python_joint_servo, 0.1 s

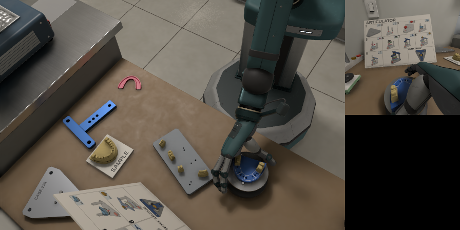R joints -3 31 114 -21 60, 690 71 42, 47 55 -70, 76 -65 0, 96, tips 15 -24 117, 21 117 117, 4 118 118. Torso joints 491. Camera 987 71 797, -45 -27 -85, -39 92 -9
arm.servo_j([-0.055, 0.544, 1.987, -0.371, 1.040])
arm.gripper.move(0.096)
arm.move_thumb(0.015, -0.024, 0.117)
arm.move_index(0.021, 0.117, 0.117)
arm.move_middle(0.004, 0.118, 0.118)
torso.move(0.491)

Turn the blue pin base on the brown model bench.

arm.servo_j([-0.052, 0.531, 1.968, -0.290, 0.978])
arm.move_thumb(0.016, -0.024, 0.117)
arm.move_index(0.022, 0.116, 0.118)
